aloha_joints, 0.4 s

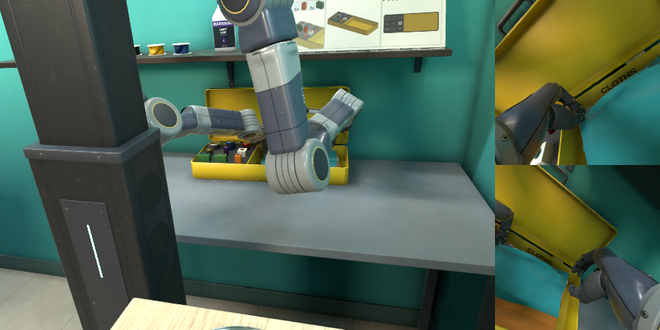R joints -66 -17 82 96 46 -38 -30, 500 -323 113, 39 8 -92, 92 3 39, 23, tips 15 28 124, 24 66 125, 7 66 125, -10 41 66, -21 39 59. L joints 103 -38 -112 51 -95 -29 72, 550 -110 45, 38 -1 -93, -93 -4 -38, 0, tips 14 -38 126, 23 -50 126, 8 -51 127, -10 -41 58, -21 -41 52. Torso joints 610. Base. Camera -551 -370 480, 88 27 -39, 26 -96 -6
[1.793, -0.672, -1.958, 0.898, -1.660, -0.506, 1.251, 0.00, 0.014, -0.038, 0.126, 0.023, -0.050, 0.126, 0.008, -0.051, 0.127, -0.010, -0.041, 0.058, -0.021, -0.041, 0.052, -1.148, -0.302, 1.425, 1.669, 0.803, -0.658, -0.524, 0.24, 0.015, 0.028, 0.124, 0.024, 0.066, 0.125, 0.007, 0.066, 0.125, -0.010, 0.041, 0.066, -0.021, 0.039, 0.059, 0.610, 0.000, 0.000, 0.000]

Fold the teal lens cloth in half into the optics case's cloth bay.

[1.777, -0.678, -1.945, 0.919, -1.644, -0.511, 1.223, 0.00, 0.017, -0.060, 0.118, 0.021, -0.040, 0.122, 0.006, -0.041, 0.121, -0.010, -0.043, 0.056, -0.022, -0.042, 0.051, -1.147, -0.302, 1.425, 1.669, 0.803, -0.658, -0.524, 0.24, 0.015, 0.028, 0.124, 0.024, 0.065, 0.125, 0.007, 0.066, 0.125, -0.010, 0.041, 0.066, -0.022, 0.039, 0.060, 0.610, 0.000, 0.000, 0.000]
